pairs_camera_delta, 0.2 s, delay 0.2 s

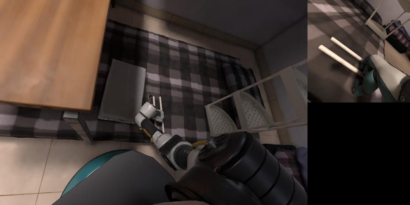R 1 96 980, -34 33 88, 94 6 34, 20, tips 17 22 106, 17 71 108, 6 44 74, -10 40 66, -22 39 60. Base. Head -43 47. Camera 1012, 34 -33 -88

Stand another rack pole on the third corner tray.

position x=+2 y=+1 z=+4 grip=-6 thumb thumb_x=+1 thumb_y=+3 thumb_z=+0 index index_x=+0 index_y=-5 index_z=-1 middle middle_x=+0 middle_y=+0 middle_z=+0 ring ring_x=+0 ring_y=+0 ring_z=+0 little little_x=+0 little_y=+0 little_z=+0 | base forward=+0 left=+0 turn_left=+0.0
